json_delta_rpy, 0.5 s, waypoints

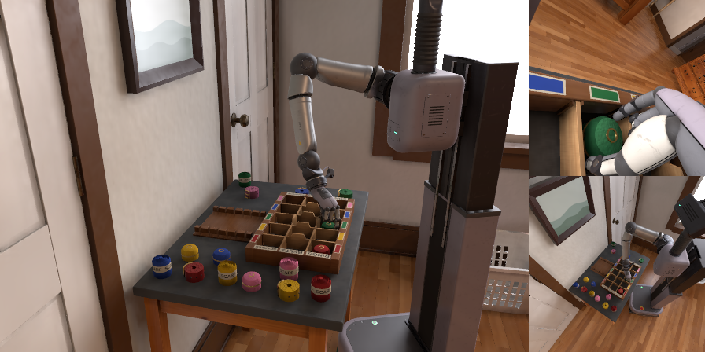R 304 -2 43, 0 0 -100, -35 94 0, 35, tips 12 7 105, 12 71 106, 5 38 53, -9 36 47. Base. Camera 659 1192 679, -12 -92 -36, -99 14 -2

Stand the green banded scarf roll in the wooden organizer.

{"arm": {"position": {"x": 28.4, "y": -60.8, "z": 46.8}, "rotation": {"roll": -0.1, "pitch": -0.1, "yaw": -7.8}, "grip": 0.47, "thumb": {"thumb_x": 0.9, "thumb_y": -2.1, "thumb_z": 0.0}, "index": {"index_x": 0.0, "index_y": 2.0, "index_z": 0.3}, "middle": {"middle_x": 0.0, "middle_y": -1.2, "middle_z": 8.9}, "ring": {"ring_x": 0.0, "ring_y": -1.7, "ring_z": 7.9}}, "base": {"forward": -0.1, "left": 0.1, "turn_left": 0.0}}
